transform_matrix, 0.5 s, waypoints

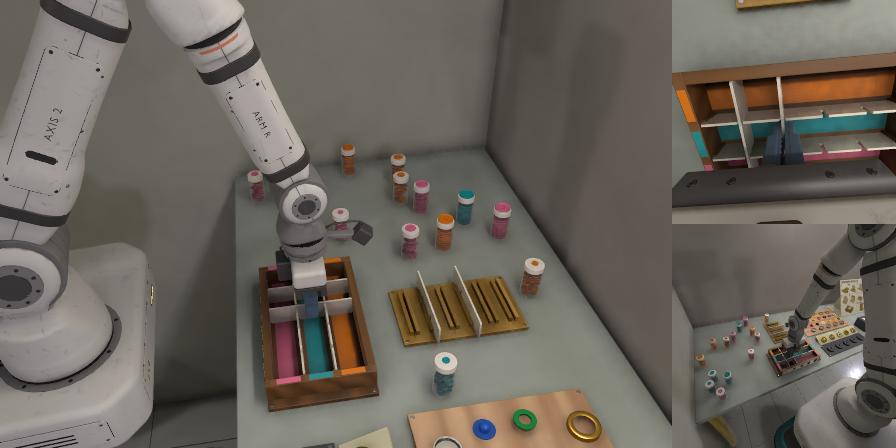R 421 35 25, 0 0 -100, -8 -100 0, 2. Base. Camera 347 -622 704, 14 78 -61, 97 -22 -5
matrix: 0.997 -0.078 0.004 0.421 -0.078 -0.997 -0.001 0.035 0.004 0.001 -1.000 0.025; gripper: 0.002
base: 0.000 0.000 0.000

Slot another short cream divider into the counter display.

matrix: 0.997 -0.078 0.003 0.421 -0.078 -0.997 -0.001 0.035 0.003 0.001 -1.000 0.025; gripper: 0.015
